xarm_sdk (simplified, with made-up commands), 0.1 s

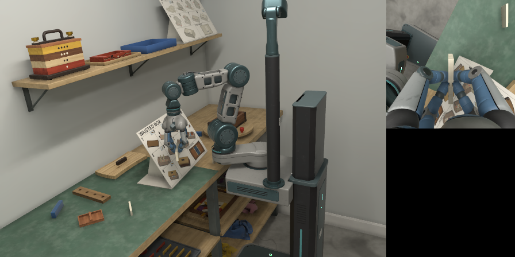R 345 247 198, 1 1 -100, 97 -26 1, 12, tips 0 -15 156, 16 0 156, 0 16 156, -15 0 156. Base. Camera -485 1410 817, 50 -79 -35, -86 -51 -9
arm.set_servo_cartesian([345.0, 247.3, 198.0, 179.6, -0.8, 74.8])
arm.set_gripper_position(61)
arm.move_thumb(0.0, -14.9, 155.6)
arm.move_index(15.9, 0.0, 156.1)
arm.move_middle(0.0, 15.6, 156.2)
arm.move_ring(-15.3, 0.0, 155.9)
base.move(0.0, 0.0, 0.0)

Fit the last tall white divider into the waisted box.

arm.set_servo_cartesian([349.5, 184.0, 199.2, 180.0, -0.1, 80.8])
arm.set_gripper_position(0)
arm.move_thumb(0.0, 11.9, 137.8)
arm.move_index(-24.9, 0.0, 122.4)
arm.move_middle(0.0, -25.1, 122.5)
arm.move_ring(24.5, 0.0, 124.0)
